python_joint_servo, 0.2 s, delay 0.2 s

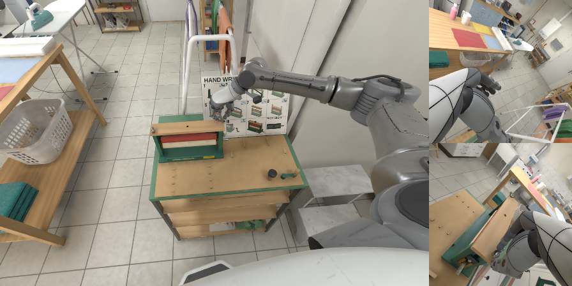R joints 52 57 -58 100 90 -52 -40, 660 -212 207, 14 -3 -99, 15 99 -1, 8, tips 16 33 134, 16 67 136, 6 47 80, -11 43 72. L joints 65 82 -22 120 -108 80 -41, 591 239 644, 61 -69 -39, -58 -72 37, 104, tips 9 10 133, 25 -112 135, 6 -113 135, -11 -113 131. Torso joints 883. Base. Head -17 52. Camera 128 -21 755, 59 -18 -79, -29 -96 0
right.servo_j([0.916, 1.003, -1.005, 1.740, 1.575, -0.911, -0.701])
right.gripper.move(0.008)
right.move_thumb(0.016, 0.033, 0.134)
right.move_index(0.016, 0.067, 0.136)
right.move_middle(0.006, 0.047, 0.080)
right.move_ring(-0.011, 0.043, 0.072)
left.servo_j([1.127, 1.429, -0.383, 2.089, -1.877, 1.389, -0.709])
left.gripper.move(0.104)
left.move_thumb(0.009, 0.010, 0.133)
left.move_index(0.025, -0.112, 0.135)
left.move_middle(0.006, -0.113, 0.135)
left.move_ring(-0.011, -0.113, 0.131)
torso.move(0.883)
base.move(0.000, 0.000, 0.000)
head.move(-0.299, 0.902)

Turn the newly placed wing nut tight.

right.servo_j([0.757, 0.983, -0.949, 1.900, 0.881, -0.938, 0.625])
right.move_thumb(0.016, 0.034, 0.134)
right.move_index(0.016, 0.068, 0.135)
left.servo_j([1.129, 1.428, -0.384, 2.089, -1.878, 1.391, -0.708])
